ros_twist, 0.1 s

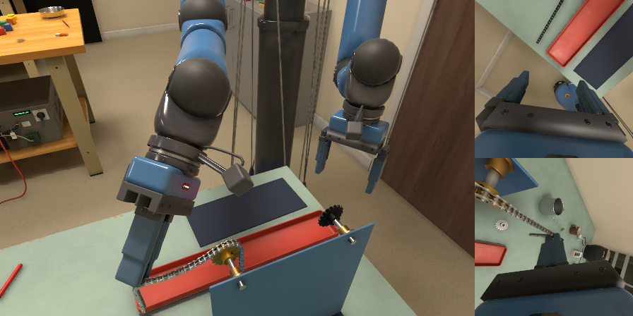R 868 -103 1062, 73 -19 -66, 65 -10 75, 4. L 536 172 958, 16 -4 -99, -45 -89 -4, 94. Camera 1048 48 1383, -77 -14 -62, -17 98 -1

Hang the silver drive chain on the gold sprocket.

right_twist: {linear: {x: -0.004, y: 0.027, z: -0.099}, angular: {x: -0.04, y: -0.05, z: 0.49}}
right_gripper: {position: 0.000}
left_twist: {linear: {x: 0.000, y: 0.000, z: 0.000}, angular: {x: 0.00, y: 0.00, z: 0.00}}
left_gripper: {position: 0.094}
